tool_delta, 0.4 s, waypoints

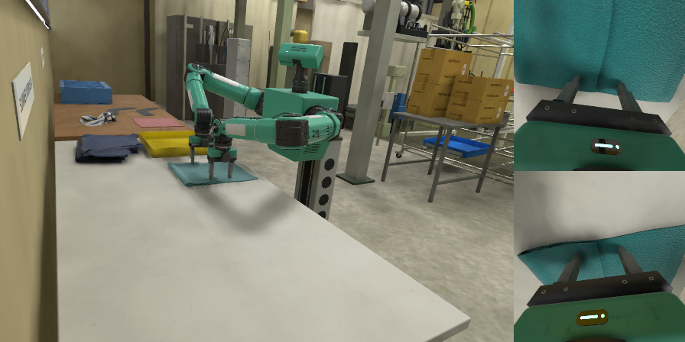R -214 491 1513, 1 100 -4, 88 0 48, 72. L -107 490 1336, -2 100 3, 88 0 48, 72. Base. Camera 513, 3 32 95, 100 -9 0

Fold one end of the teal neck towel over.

R499528501500500500500 L500528501500500500500 B500500500
